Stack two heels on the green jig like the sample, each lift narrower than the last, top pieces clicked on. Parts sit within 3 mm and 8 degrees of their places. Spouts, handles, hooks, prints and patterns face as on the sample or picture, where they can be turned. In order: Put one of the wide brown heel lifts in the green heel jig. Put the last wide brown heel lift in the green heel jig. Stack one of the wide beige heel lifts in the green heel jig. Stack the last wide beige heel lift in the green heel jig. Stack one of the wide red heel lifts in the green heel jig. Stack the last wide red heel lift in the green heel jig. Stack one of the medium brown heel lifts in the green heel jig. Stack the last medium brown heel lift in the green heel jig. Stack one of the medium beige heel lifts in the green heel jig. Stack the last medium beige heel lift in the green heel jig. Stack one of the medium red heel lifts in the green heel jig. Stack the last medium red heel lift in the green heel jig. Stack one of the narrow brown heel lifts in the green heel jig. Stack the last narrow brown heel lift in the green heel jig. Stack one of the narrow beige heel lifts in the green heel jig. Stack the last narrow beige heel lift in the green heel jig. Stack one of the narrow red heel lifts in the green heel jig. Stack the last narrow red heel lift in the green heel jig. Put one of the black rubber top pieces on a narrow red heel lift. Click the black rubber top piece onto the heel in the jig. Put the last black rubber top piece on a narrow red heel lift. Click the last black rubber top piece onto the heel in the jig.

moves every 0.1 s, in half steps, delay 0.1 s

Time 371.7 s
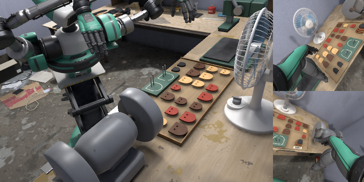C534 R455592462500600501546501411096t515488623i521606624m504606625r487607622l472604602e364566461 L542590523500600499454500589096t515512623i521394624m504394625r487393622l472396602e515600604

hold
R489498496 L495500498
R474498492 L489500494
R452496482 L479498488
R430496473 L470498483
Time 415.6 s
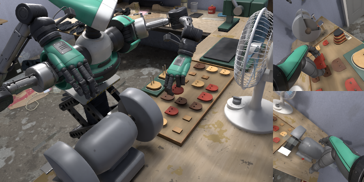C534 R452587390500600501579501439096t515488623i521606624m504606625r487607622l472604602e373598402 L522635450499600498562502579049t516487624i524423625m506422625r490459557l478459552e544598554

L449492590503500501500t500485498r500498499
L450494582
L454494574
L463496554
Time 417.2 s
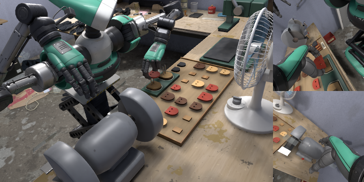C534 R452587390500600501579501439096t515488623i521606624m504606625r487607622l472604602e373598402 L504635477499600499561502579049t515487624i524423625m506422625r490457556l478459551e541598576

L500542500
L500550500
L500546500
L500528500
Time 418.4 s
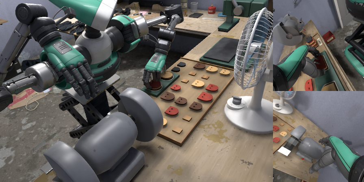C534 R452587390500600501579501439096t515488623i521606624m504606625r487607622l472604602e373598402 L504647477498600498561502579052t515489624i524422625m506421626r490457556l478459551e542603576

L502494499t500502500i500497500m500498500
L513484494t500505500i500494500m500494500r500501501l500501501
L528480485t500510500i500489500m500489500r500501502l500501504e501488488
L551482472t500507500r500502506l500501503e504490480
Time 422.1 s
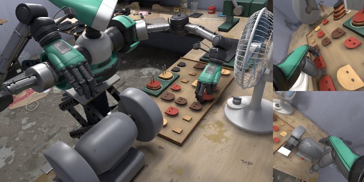C534 R452587390500600501579501439096t515488623i521606624m504606625r487607622l472604602e373598402 L556651452499600499562502579049t515486624i524422625m506421625r490460562l479461556e545607547

L479428525i499508499r500500497l500500498
L462432551
L445450571
L435468585m499508499r500499498l500499498
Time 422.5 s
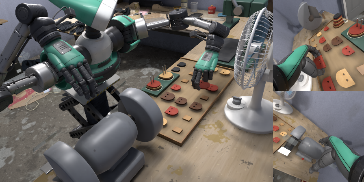C534 R452587390500600501579501439096t515488623i521606624m504606625r487607622l472604602e373598402 L552638457499600499562502579049t515486624i524422625m507421625r491460559l479461553e545602554

L429480590e486498599
L427490591e479500598
L427496591r499499499l500499499
L430498587
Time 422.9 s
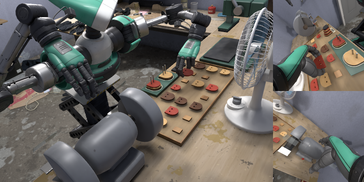C534 R452587390500600501579501439096t515488623i521606624m504606625r487607622l472604602e373598402 L538633475499600498562502579049t515486624i524422625m506421626r491459557l479460552e542601574

L436502582
L453502561501500502500r500498499l500499500
L469502538
L484502518
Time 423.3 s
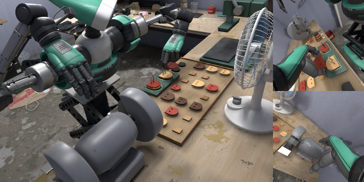C534 R452587390500600501579501439096t515488623i521606624m504606625r487607622l472604602e373598402 L525633492499600498562502579049t515486624i524422625m506421626r490458556l478459551e536605591

L494500507
hold
L500500500
L496500502
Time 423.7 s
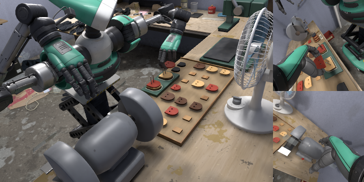C534 R452587390500600501579501439096t515488623i521606624m504606625r487607622l472604602e373598402 L523633494498600498562502579049t515486624i524422625m506421626r490457556l478458551e534605593

L485502511
L475502518
L479504516
L490504507
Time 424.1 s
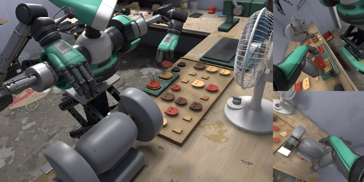C534 R452587390500600501579501439096t515488623i521606624m504606625r487607622l472604602e373598402 L519633496499600498562502579049t515486624i524422625m506421626r490457556l478458551e533606595

L498508501
L502514499
L502528499
L500542500
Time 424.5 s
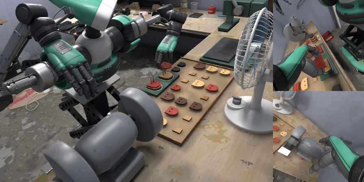C534 R452587390500600501579501439096t515488623i521606624m504606625r487607622l472604602e373598402 L519636497498600498562502579049t515486624i524422625m506421626r490457556l478458551e532607596

L500548500
L498546501
L498530501t500485498
hold
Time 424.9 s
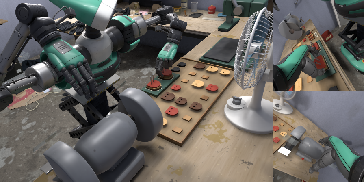C534 R452587390500600501579501439096t515488623i521606624m504606625r487607622l472604602e373598402 L519646497498600498562502579049t515486624i524422625m506421626r490457556l478458551e532609597

hold
hold
L500500500t500492499i500504499m500504499
L500502500t501500500i500500501m500501500
Lt500501500i500499500m500499500
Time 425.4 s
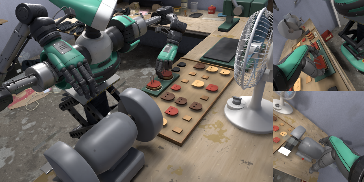C534 R452587390500600501579501439096t515488623i521606624m504606625r487607622l472604602e373598402 L519646497498600498562502579050t515487624i524422625m506421626r490457556l478458551e532609597

Lt500501500i500498500m500498500
L500498500t500501500i500498500m500497500
L503492501t500502500i500497500m500497500
L512482501t500508500i500492500m500492500r500501504l501502502
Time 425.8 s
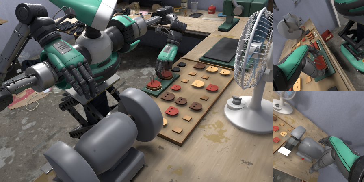C534 R452587390500600501579501439096t515488623i521606624m504606625r487607622l472604602e373598402 L519646497498600498562502579054t515489624i524420626m506419626r490457556l478458551e532609597

L528474503i500491500m500492500l500501503
L556476507r500502507l501502506
L584484515
L601494524r500500504l500500503
